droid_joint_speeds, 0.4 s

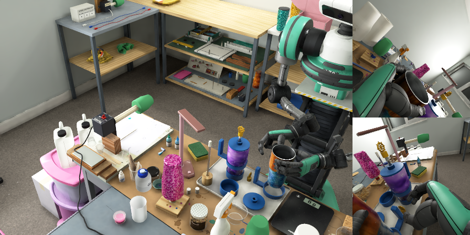R joints 6 3 -46 107 123 96 -39, 450 -77 118, 78 4 -62, 4 -100 -1, 25, tips 15 27 123, 23 67 125, 6 68 125, -10 40 66, -21 39 60. L joints 57 47 -91 99 95 28 55, 521 1 200, 18 -98 -2, -98 -18 -2, 74, tips 18 -1 124, 21 -90 125, 4 -89 125, -12 -90 122, -28 -92 108. Torso joints 285. Base. Camera 1502 286 1051, -63 -51 -58, -63 78 0

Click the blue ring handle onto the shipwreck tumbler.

[0.02, -0.09, 0.00, -0.15, -0.04, 0.04, 0.06, 0.73, -0.003, -0.030, 0.009, 0.003, 0.015, 0.003, 0.000, 0.013, 0.006, 0.000, 0.000, 0.005, 0.000, 0.000, 0.005, -0.02, -0.04, -0.01, -0.07, -0.06, 0.02, 0.06, 0.38, 0.000, 0.000, 0.000, 0.000, 0.000, 0.000, 0.000, 0.000, 0.000, 0.000, 0.000, 0.000, 0.000, 0.000, 0.000, 0.000, 0.000, 0.000, 0.000]
